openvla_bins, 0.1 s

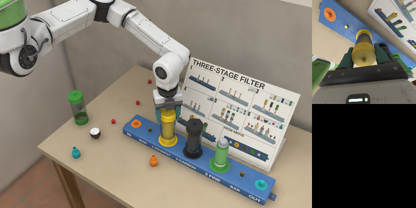R 43 49 1198, 3 74 68, 98 -14 11, 59. Base. Camera 1002, -3 -74 -68

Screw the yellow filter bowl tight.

128 128 128 129 159 156 150 128 128 128
